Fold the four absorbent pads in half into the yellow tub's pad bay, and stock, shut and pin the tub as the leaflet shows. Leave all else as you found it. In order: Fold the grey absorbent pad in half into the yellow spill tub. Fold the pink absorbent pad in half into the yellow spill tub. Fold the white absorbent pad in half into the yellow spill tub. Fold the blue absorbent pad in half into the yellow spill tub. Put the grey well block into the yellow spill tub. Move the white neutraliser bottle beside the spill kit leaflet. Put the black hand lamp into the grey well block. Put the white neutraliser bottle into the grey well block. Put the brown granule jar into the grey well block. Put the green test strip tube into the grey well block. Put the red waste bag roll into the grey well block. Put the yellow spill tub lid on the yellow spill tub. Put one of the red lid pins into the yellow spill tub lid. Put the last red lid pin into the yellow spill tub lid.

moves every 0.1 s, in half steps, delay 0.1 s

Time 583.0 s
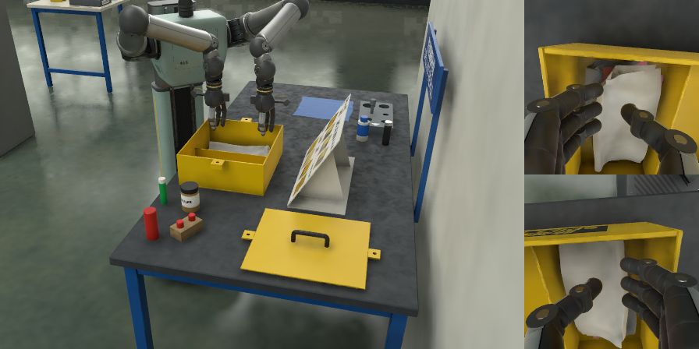C530 R458693698500600500522500597019t500481645i523518646m500518647r477518646e395591672 L504694687500600499478499402020t500519645i523482647m500482647r477482647e533593752

R501442494 L503440495e482468506
R503462497 L501460496
R500484498 L500484500
R500494500
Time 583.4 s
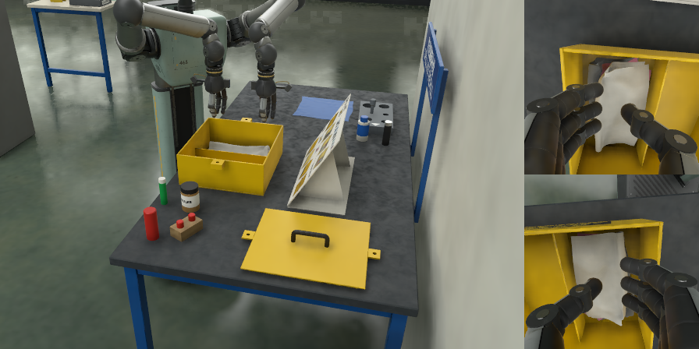C530 R459680697500600500522500597019t500481645i523518646m500518647r477518646e391584675 L505681686500600499478499402020t500519645i523482647m500482647r477482647e530586754

hold
L500498502
hold
B500501505
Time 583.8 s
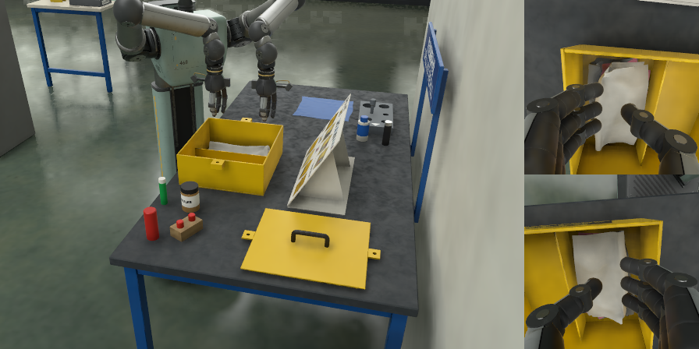C530 R459680697500600500522500597019t500481645i523518646m500518647r477518646e391584675 L505680686500600499478499402020t500519645i523482647m500482647r477482647e530586755

B500503513
B501504522
B502506530
B502508539
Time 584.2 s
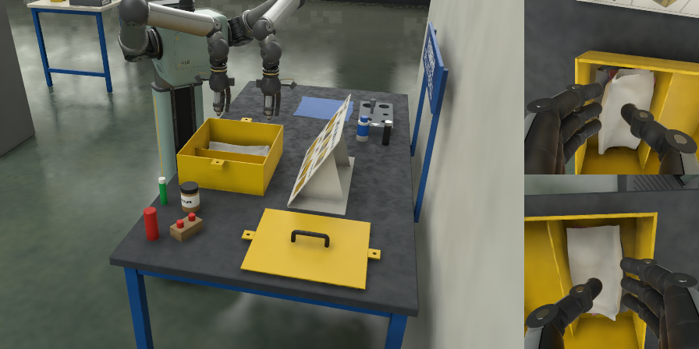C530 R464679699500600500518500598019t500481645i523518646m500518647r477518646e396584675 L511680691500600499483499402020t500519645i523482647m500482647r477482647e532586759

B501510547
B501511555
B502513562
B502514568
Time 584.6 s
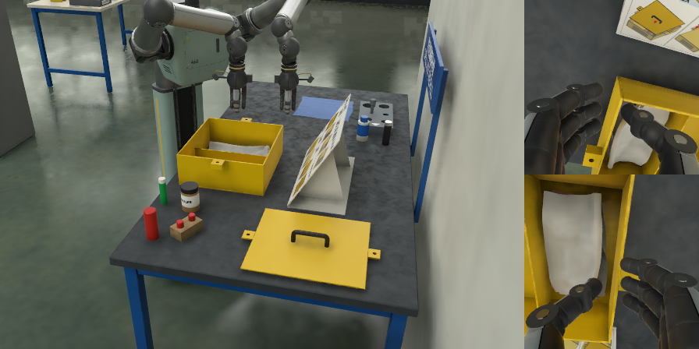C530 R481680709500600500503500600019t500481645i523518646m500518647r477518646e416584675 L529680707500600499497499400020t500519645i523482647m500482647r477482647e539586777

B502515572
B502516577
B503516579
B502516581
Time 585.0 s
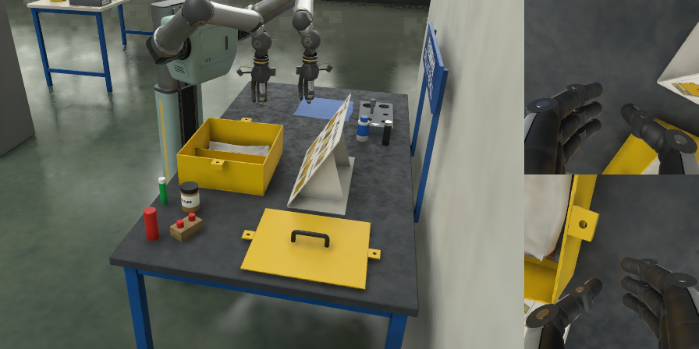C530 R504680728499600500481500598019t500481645i523518646m500518647r477518646e447584680 L551680737500600499520499402020t500519645i523482647m500482647r477482647e546586806

B502517582
B502517582
B502516581
B502516579
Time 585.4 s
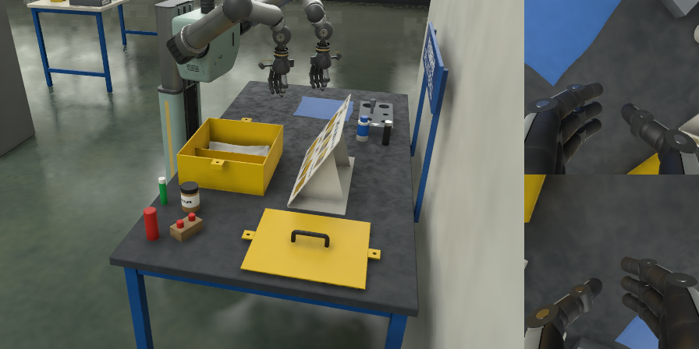C530 R523680755499600500457500590019t500481645i523518646m500518647r477518646e480584694 L566680775500600499543499410020t500519645i523482647m500482647r477482647e544586840

B502516575
B502515572
B502513567
B502512559
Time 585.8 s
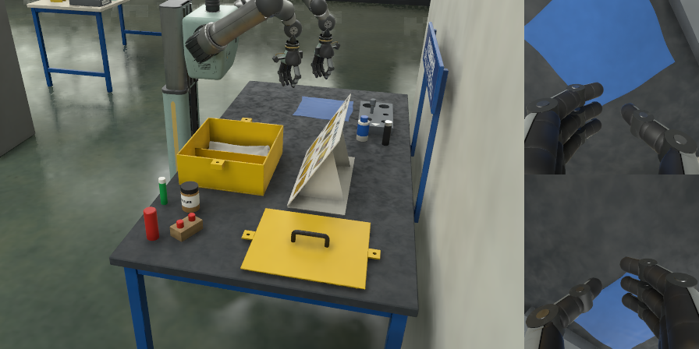C530 R535680783499600500438500579019t500481645i523518646m500518647r477518646e506584714 L572680812500600499562499422020t500519645i523482647m500482647r477482647e536586871

B502511552
B502509546
B501507539
B501506530
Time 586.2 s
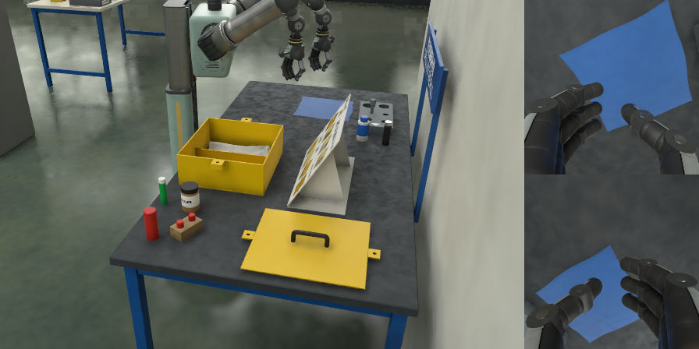C530 R539680802499600500427500568019t500481645i523518646m500518647r477518646e522584731 L571680837500600499573499432020t500519645i523482647m500482647r477482647e526586891

L497498497 B501504521
B500502511
hold
hold
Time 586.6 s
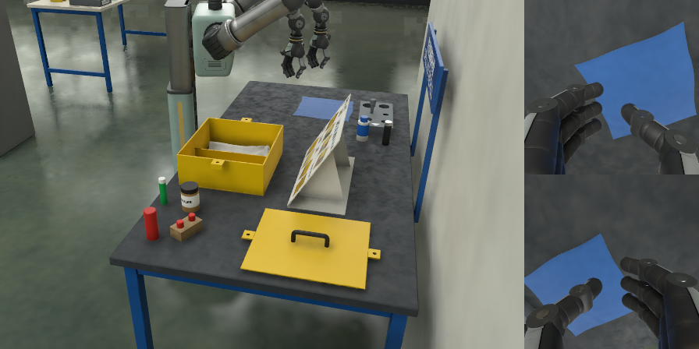C530 R539680809499600499423500564019t500481645i523518646m500518647r477518646e528584739 L570680846500600499577499436020t500519645i523482647m500482647r477482647e520586899

hold
hold
hold
hold
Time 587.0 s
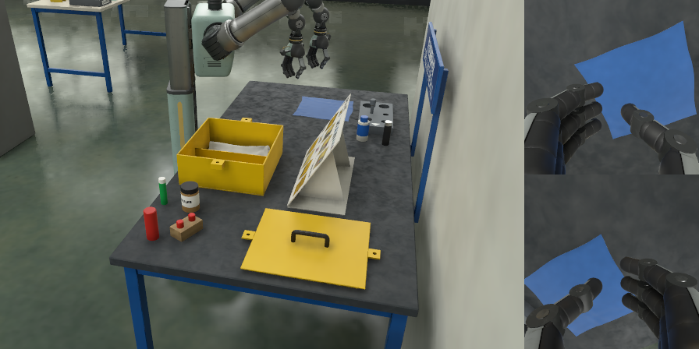C530 R539680809499600500423500564019t500481645i523518646m500518647r477518646e527584739 L570680845500600499577499436020t500519645i523482647m500482647r477482647e520586899

hold
hold
R507508495500496500500t500497500i500503500m500503500r500503500 L502506498500496500500t500503500i500497500m500497500r500497500
R520518492500492500500t500493500i500506500m500507500r500507500 L509518498500492500500t500507500i500494500m500494500r500493500
R540536487500484500500t500490500i500509500m500510500r500510500 L519534498500484500500t500510500i500491500m500491500r500490500
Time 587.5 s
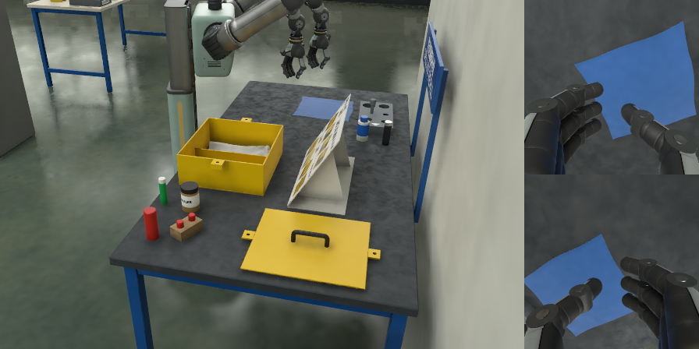C530 R540680809500600500423500563020t500480645i523519646m500518647r477518646e528585739 L570681845500600499577499437021t500520645i523482647m500482647r477482647e521586899

R558550480500478500500t500488500i500511500m500512500r500511500 L525548498500478500500t500511500i500489500m500489500r500489500
R567558476500474500500t500488500i500512500m500512500r500512500 L530556496500474500500t500512500i500488500m500488500r500488500
R569560475500474498500t500487500i500512500m500512500r500512500 L530558496500472500500t500512500i500488500m500488500r500488500
R567558476500474498500t500489500i500510500m500510500r500510500e519532508 L530556496500474498500t500511500i500490500m500490500r500490500
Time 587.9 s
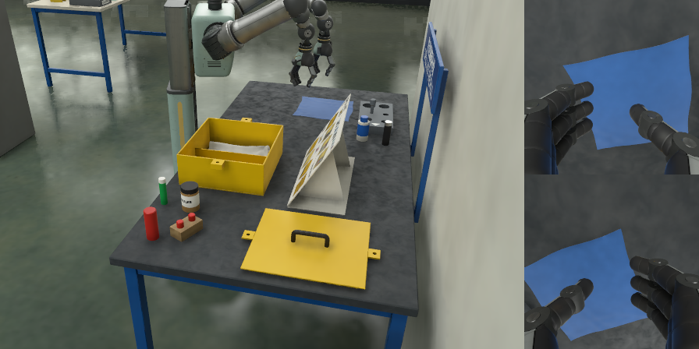C530 R552690805499600499414499551044t500469645i523530647m500530647r477530647e531591739 L576691845500600499586500449043t500531645i523470647m500470647r477470647e526593896

R566558478500472498500e517530514 L528556496500474498500
R565560478500474500500t500496500e519534517 L527558498500474498500
R560560479500476500500e519538517 L527558498500476500500
R544556485500482498500e517536514 L521556499498484500500
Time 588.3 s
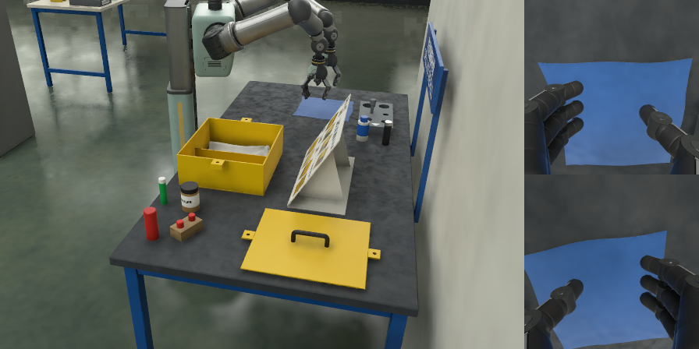C530 R567704800499600499406499533063t500459645i523539647m500540647r477539647e535597741 L582704844500600500594500467062t500540645i523461647m500461647r477461647e531603892

R522548493500490498500e514532511 L509550498498490498500
R507540495e511528507 L500544500
R498536498 L498538500
R498528502 L498530500
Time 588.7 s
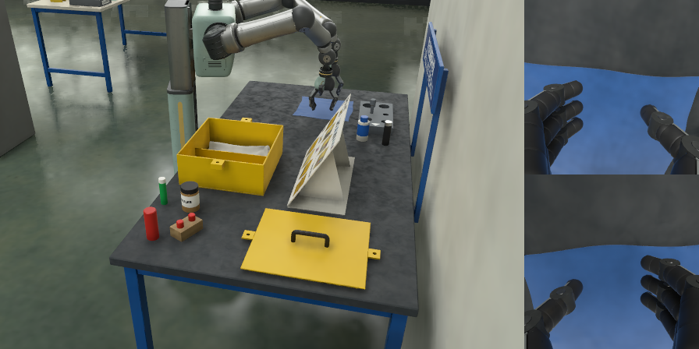C530 R574715797499600499403499524063t500459645i523540647m500540647r477540646e538604744 L586715843500600499597500476063t500541645i523461647m500461647r477460647e534611890

R498526502e510530502 L498528500
R498520500e509530498 L498520500
R498514500e507526497 L498514500
R498508500 L498508502
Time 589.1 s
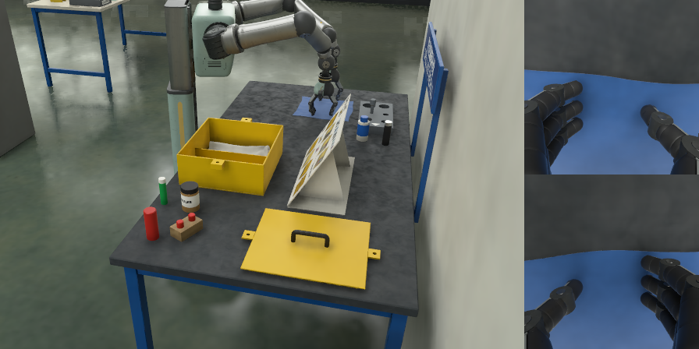C530 R574721797499600499403499524063t500459645i523540647m500540647r477540646e540610744 L586722843500600499597499476063t500541645i523461647m500461647r477460647e535615889

R496504499 L498504502
hold
Li500499500
R498502500i500501500
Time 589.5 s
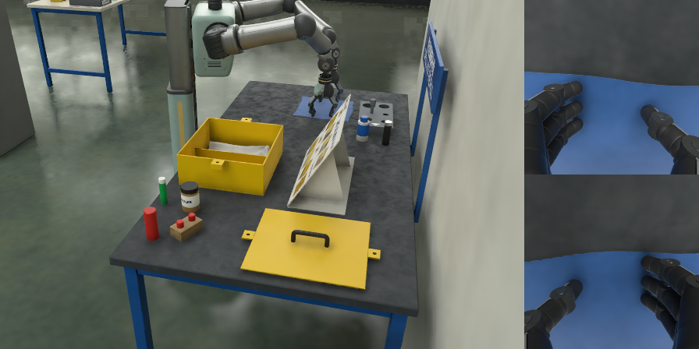C530 R574722798499600500403499524063t500459645i523539647m500540647r477540646e540611743 L586723843501600499597499476063t500541645i523461647m500461647r477460647e535616889

hold
Rt500502500i500498500m500498500r500498500 Lt500498500i500502500m500502500r500502500
Rt500505500i500495500m500495500r500495500 Lt500495500i500505500m500505500r500505500
hold
Rt500505500i500495500m500495500r500495500 Lt500495500i500505500m500505500r500505500
Rt500505500i500495500m500495500r500495500 Lt500495500i500505500m500505500r500505500
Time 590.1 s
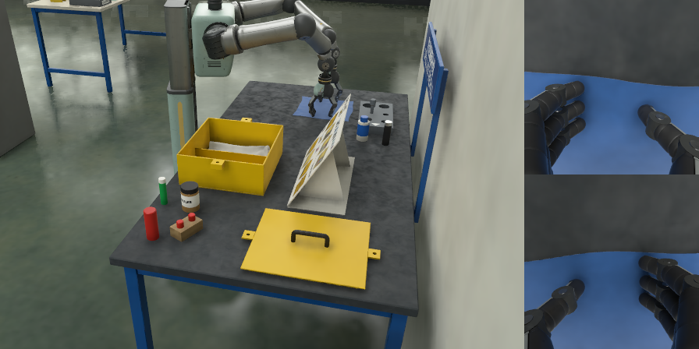C530 R573722798499600500403499524059t500461645i523537647m500538647r477538646e540611743 L585723843500600499597500476057t500538645i523463647m500463647r477464647e535616889

Rt500505500i500495500m500495500r500495500 Lt500495500i500505500m500506500r500505500
Rt500505500i500495500m500495500r500495500 Lt500495500i500505500r500505500
Rt500505500i500495500m500495500r500495500 Lt500495500i500505500m500506500r500505500
Rt500506500i500495500m500495500r500495500 Lt500495500i500505500m500506500r500506500
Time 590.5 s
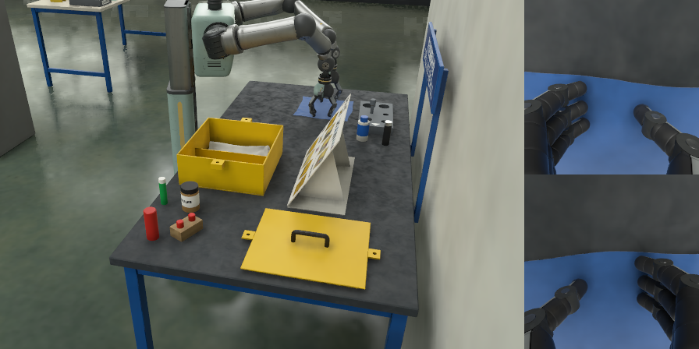C530 R573722798499600500403499524054t500464645i523533647m500536647r477535647e540611743 L585723844500600499597500476049t500533645i523465647m500466647r477469647e535616889

Ri500495500m500495500r500495500 Lt500494500i500506500r500506500
Rt500506500i500495500m500494500r500495500 Lt500494500m500506500r500506500
Rt500506500i500495500r500495500 Lt500494500i500506500m500506500r500506500
Rt500506500i500495500m500494500r500495500 Lt500494500i500506500m500507500r500506500
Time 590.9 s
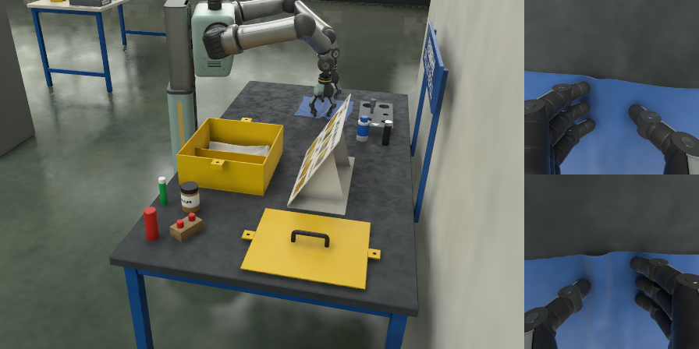C530 R573722798499600500403499524047t500468646i523528647m500533647r477533647e540611743 L585723844500600499597500476040t500527645i523469647m500469647r477476647e535616889

Rt500506500i500495500m500494500r500494500 Lt500494500i500506500m500507499r500506500
Rt500507500i500494500m500494500 Lt500494500i500506500m500508499r500506500
Rt500507499m500494499r500494499 Lt500494500i500506500m500507499r500506500
R498504498t500507499i500494499m500493499r500494499 Lt500494500i500506500m500506500r500506500
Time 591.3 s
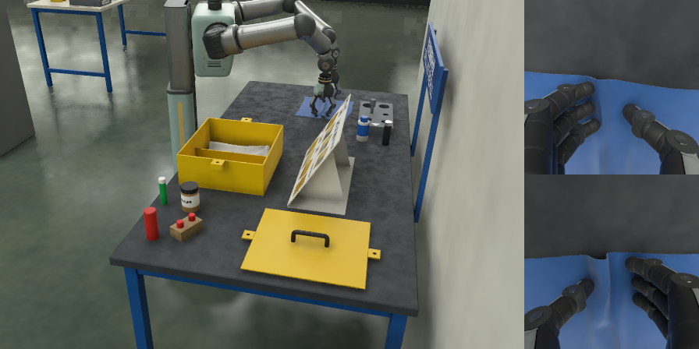C530 R574722798499600500403500524038t500472646i523522647m500528647r477530647e540611743 L585723844500600499597500476028t500520645i523473647m500475647r477481647e535616889

Rt500507499i500494499r500494499 Lt500494500i500507499m500506500r500507499
Rt500507499i500494500m500495500r500495500 Lt500494500i500502499m500506500r500507499
Ri500495500m500495500r500496500 Lt500494500m500506500r500507499
Rt500506499i500495500m500495500r500496500 Lt500494500m500506500r500506500
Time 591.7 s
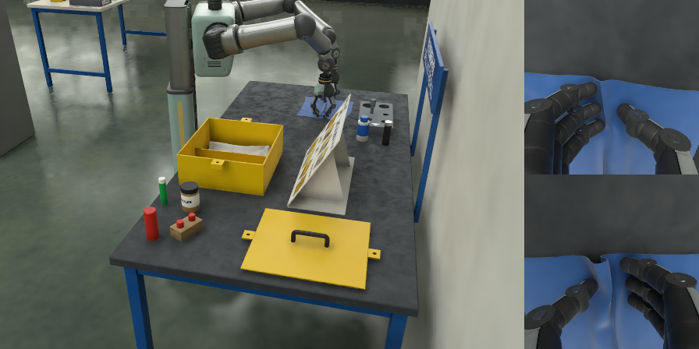C530 R574722798500600500403500524028t500476645i523517647m500522647r477524646e540611743 L586723844500600499597500476015t500514645i523476647m500482647r477487647e535616889

Rt500506500i500495500m500495500r500495500 Lt500494500m500506500r500506500
Rt500505500i500495500m500495500 Lt500494500m500506500r500506500
Rt500505500i500495500m500495500r500495500 Lt500494500m500506500r500507499
Rt500506500i500494500m500494500r500495500 Lt500494500m500506500r500507499
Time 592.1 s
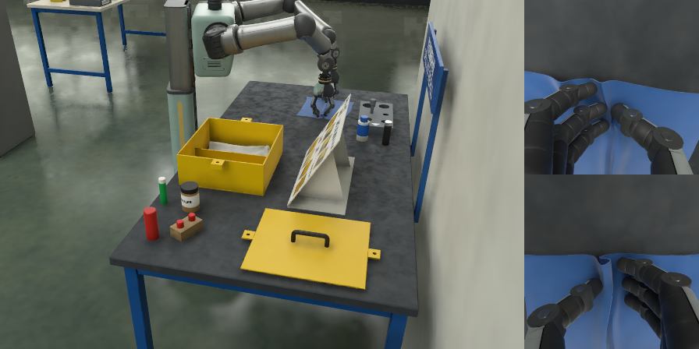C530 R573722798499600500403499524019t500481645i523514647m500518647r477520647e540611743 L586723844500600499597499476003t500508645i523476647m500488647r477492647e535616889

Ri500499499m500494499r500495500 Lt500494499m500506499r500507499
Rt500506500i500499499m500494500r500495500 Lt500495499m500507499
Rt500506500m500495500r500495500 Lt500495497i500502499m500505498r500502499
Rt500506500m500495500r500495500 Lt500491495i500504499m500507497r500503498
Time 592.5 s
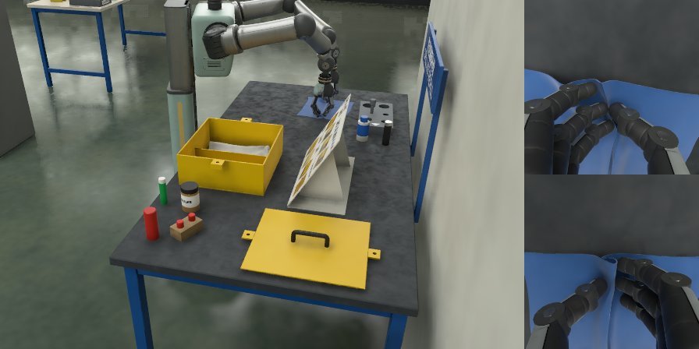C530 R574722798499600499403499524007t500487645i523514647m500512647r477516647e540611744 L586723843501600499597499476000t500506646i523476647m500489648r477498647e535616889

Rt500506500m500495500r500499500 Lt500489495i500505499m500508497r500504498
Rt500507499m500495500
Rt500507499m500494500
Rt500502499m500493499
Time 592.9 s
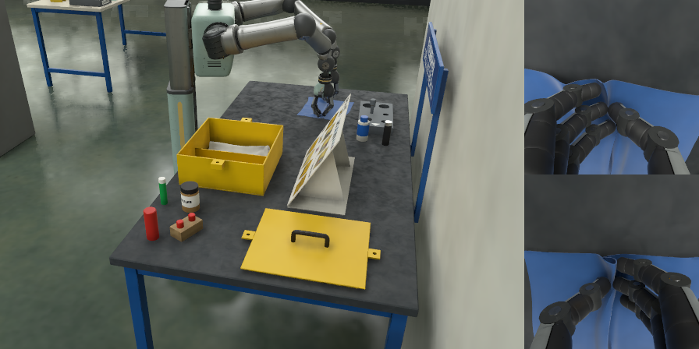C530 R574722798500600500403500524001t500490646i523513647m500509648r477515647e540611743 L586723843501600499597499476000t500505646i523480646m500488647r477499646e535616889

Rt500506497i500498499m500496498r500497499 Lr500502499
Rt500509496i500496499m500494497r500495498
Rt500512495i500495499m500494497r500494498
hold
hold
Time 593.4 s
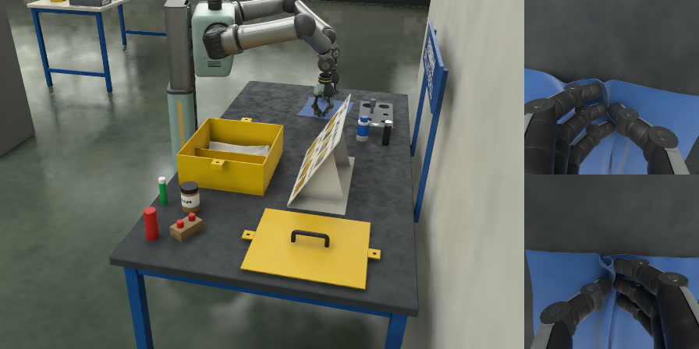C530 R574722798500600500403500524000t500491646i523510646m500509647r477510645e540611743 L586723843501600499597499476000t500505646i523481646m500488647r477499646e535616889

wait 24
R496502499 L498500500
R496500499 L498496500
R496494499 L498492500
R498488500 L498486500
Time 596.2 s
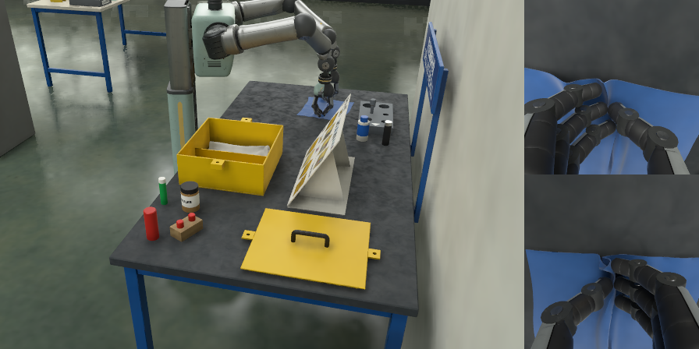C530 R574722798500600500403500524000t500492645i523508645m500509647r477509645e540611743 L586722843500600499597499476000t500505646i523481646m500488648r477499646e535615889

R498484500m500492497 L498482500
R498482502 L498482500
R498482502 L496484501
R498484500 L498484502
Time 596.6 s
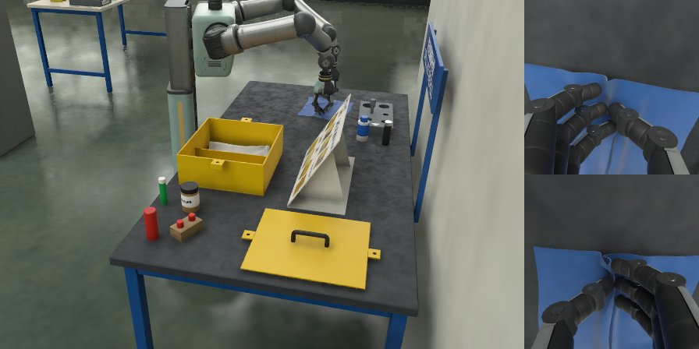C530 R574719798500600499403500524000t500493645i523508645m500510648r477509645e540609743 L586719843501600499597499476000t500505646i523481646m500488648r477501645e535614889

R498484500 L498484500
R498484500 L498484500
R498488500m500491497 L498488500
R498492500 L498492500
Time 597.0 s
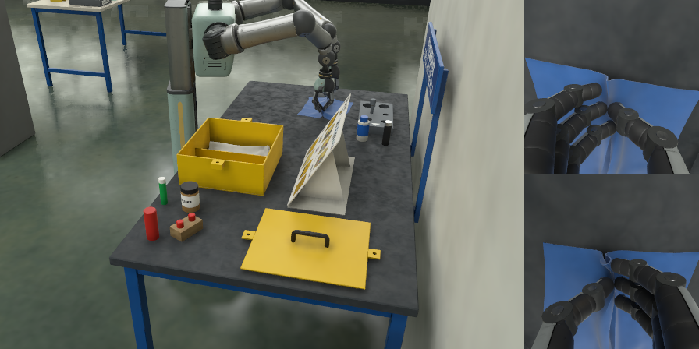C530 R574716798499600499403500524000t500493645i523508645m500510648r477509645e539608742 L586716843501600499597499476000t500505646i523481646m500488648r477501645e534612890

hold
hold
hold
hold
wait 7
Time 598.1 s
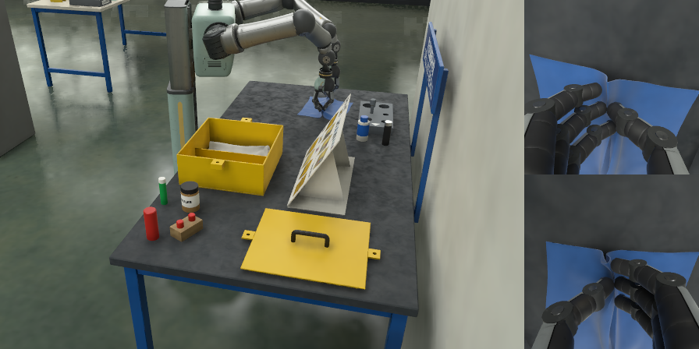C530 R574715798499600499403500524000t500494645i523508645m500510648r477509645e539607742 L586716843501600499597499476000t500504646i523481646m500487648r477501645e534611890

hold
hold
R498494502 L496494501
R498488502 L496488501
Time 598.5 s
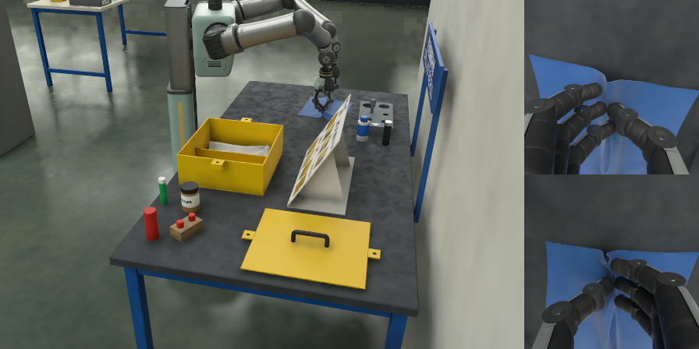C530 R574715798499600499403500524000t500494645i523508645m500510648r477509645e539607742 L586716843501600499597499476000t500504646i523481646m500487648r477501645e534611890

R498480502 L496478501
R496472499 L496472499
R496468499 L496468499
R496466499 L496466501
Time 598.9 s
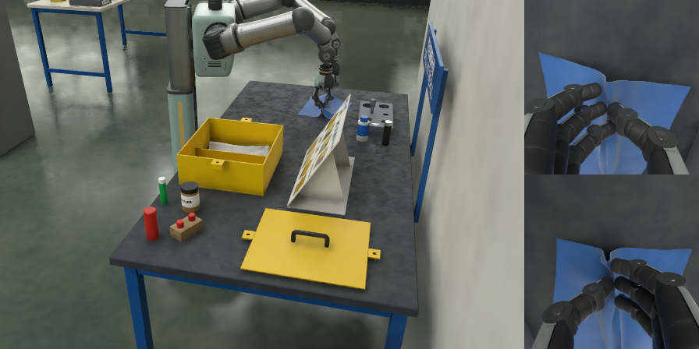C530 R574711798500600500403500524000t500494645i523508645m500510648r477509645e538605742 L585711843501600499597499476000t500504646i523481646m500487648r477501645e533609890

R496468501 L496466501
R498468502 L498468502
R498466502 L496468501
R496466499 L496466501
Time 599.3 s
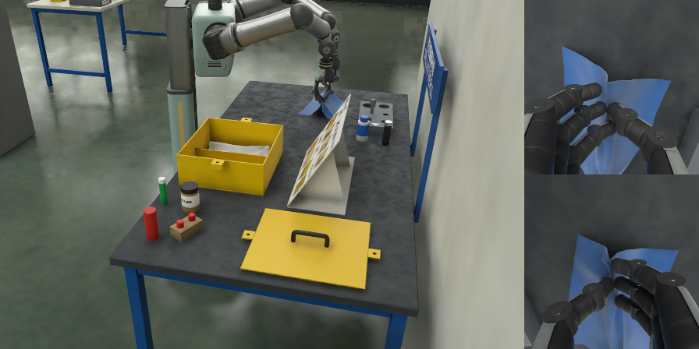C530 R573704798499600500403500524000t500494645i523508645m500510648r477509645e537601741 L585704843501600499597499476000t500504646i523481646m500487648r477501645e532605891

R496466499 L496466499e494478490
R496468499 L496466499
R496468499 L496468501
R498470502e493482505 L496472501
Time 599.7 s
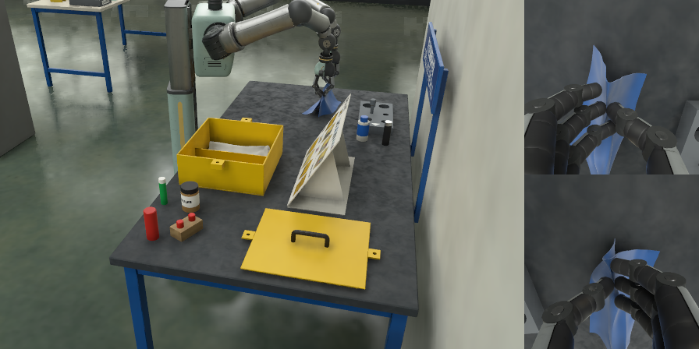C530 R573697798500600500403500524000t500494645i523508645m500510648r477509645e535598740 L585697843501600499597499476000t500504645i523481646m500487648r477501645e530600891

R497478503e494486507 L496478501
R498486502e497492505 L496484501
hold
R498496500
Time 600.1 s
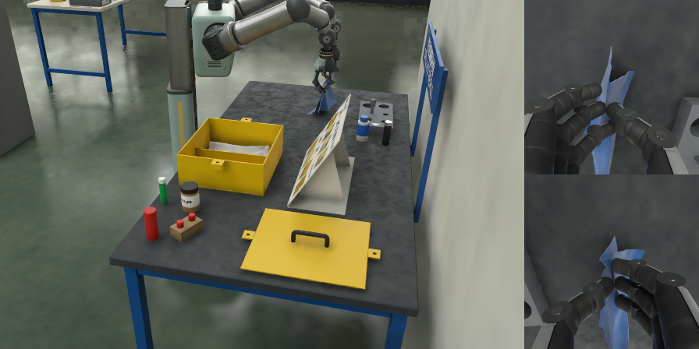C530 R573693798500600500403500524000t500494645i523508645m500510648r477509645e533594740 L584693844501600499597499476000t500503645i523481646m500487649r477501645e529598891

R498498500
hold
L498498500
hold
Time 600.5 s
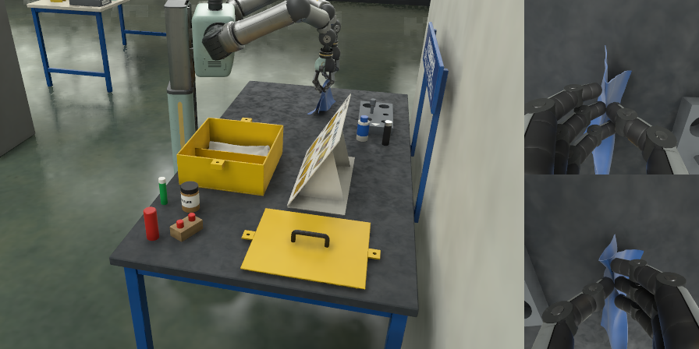C530 R573693798499600499403500524000t500494645i523508645m500510648r477509645e533594740 L584693844501600499597499476000t500503645i523481646m500486649r477501645e529598891

hold
hold
hold
hold
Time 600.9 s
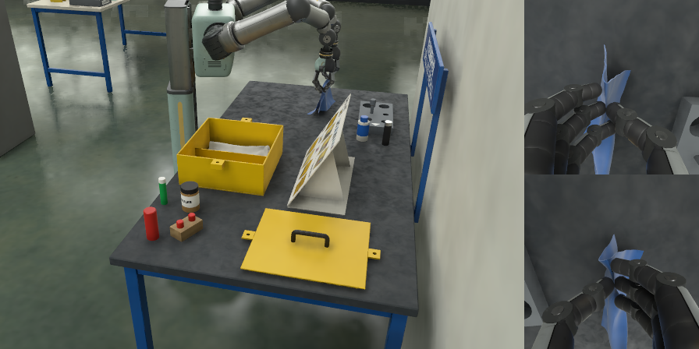C530 R573693798499600499403500524000t500494645i523508645m500510648r477509645e533594740 L584693844501600499597499476000t500503645i523481646m500486649r477501645e529598891

hold
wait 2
R496492501 L496490501
R494482501 L494482501
R489468502 L489468502
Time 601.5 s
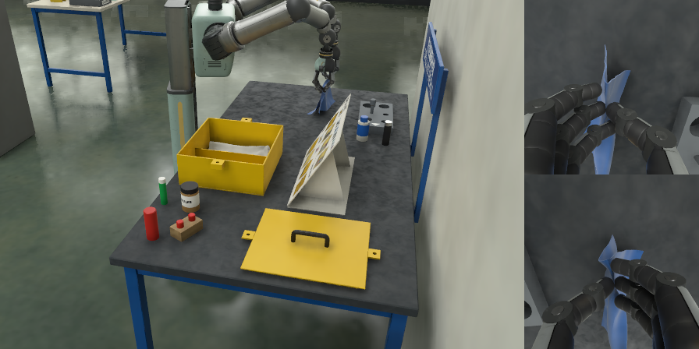C530 R573692798499600499403499524000t500494645i523508645m500510648r477509645e533594740 L584693844501600499597499476000t500503645i523481646m500486649r477501645e529597891

R485458503500502500500 L485456503500502500500
R473452508500506500500 L481448504500506500500
R464450512500512500500 L478448505500510500500
R453452518500516500500 L476452505500516500500
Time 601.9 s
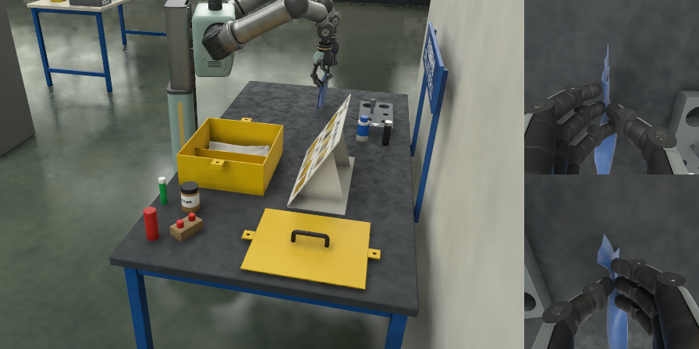C530 R569684799499600500404500526000t500494645i523508645m500510648r477509645e531590739 L582684844501600499597499474000t500503645i523481646m500486649r477501645e526592893

R446456521500520500500e481466502 L476456505502522500500
R442458520500524500500e474458506 L476458505502524500500
R440456521500524500500e476464507 L474456504500524502500
R442458522500522500500 L472458506500522502500
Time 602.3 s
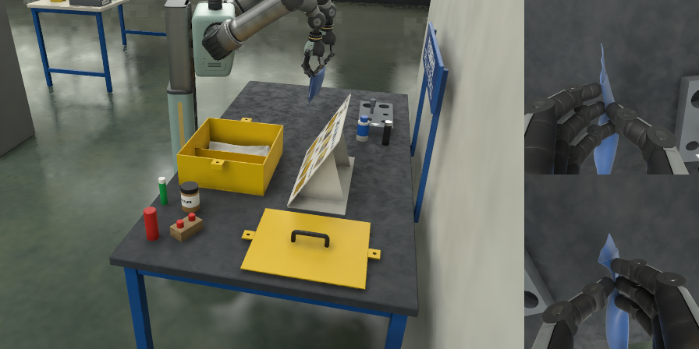C530 R559675803500600500408500540000t500494645i523508645m500510648r477509645e526582738 L577674845501600500592499460000t500503645i523481646m500486649r477501645e522586895

R444458522500524502500e480472508 L474458506500522500500
R444460520500524502500e473464510 L476460505500522500500
R446462521500522500500e477470509 L478464505500522500500e476468499
R458472515500516500500 L483472504500516500500e477470493
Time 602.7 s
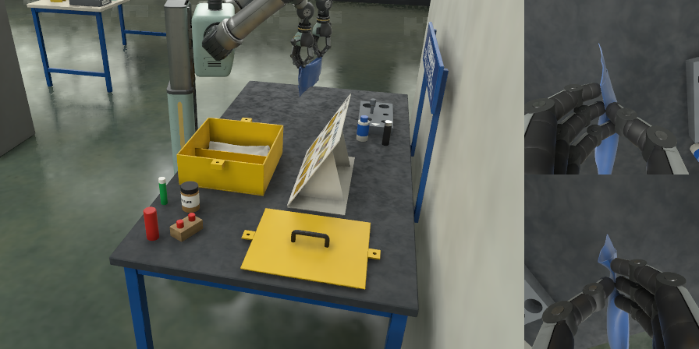C530 R547666808500600500417500556000t500494645i523508645m500510648r477509645e521575739 L572666847500600499584499445000t500503645i523481646m500486649r477501645e517580898

R473482508500508500500 L487482501500510500500e485480493
R489490504500504502500 L494492499
L498496500
hold
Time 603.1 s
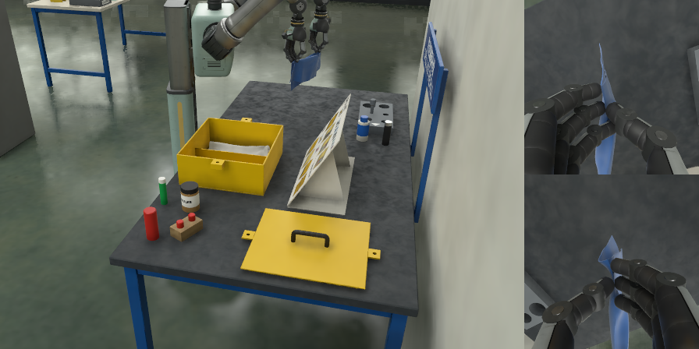C530 R540661810500600500422500562000t500494645i523508645m500510648r477509645e519573740 L569662847500600499578499438000t500503645i523481646m500486649r477501645e513575897

hold
hold
hold
hold
